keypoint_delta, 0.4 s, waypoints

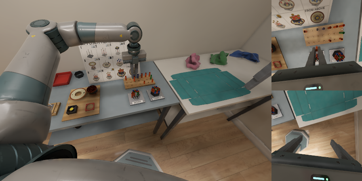R 499 247 226, 0 100 0, 98 0 -19, 128. L -11 397 473, 0 100 1, 97 0 23, 11. Base. Head 11 49. Camera 512, 0 75 66, 100 0 0

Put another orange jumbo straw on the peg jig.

R500500500500500501500500501 L535512421496500496504500498 B500500500
